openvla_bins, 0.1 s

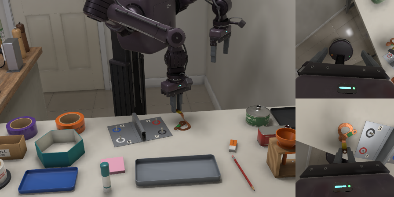R 113 38 1397, 5 89 45, -84 28 -46, 15. L 309 -186 1527, 5 89 45, -58 39 -72, 110. Camera 723, -5 -89 -45

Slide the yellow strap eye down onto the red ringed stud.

125 128 128 129 153 141 0 128 128 128 128 128 128 255
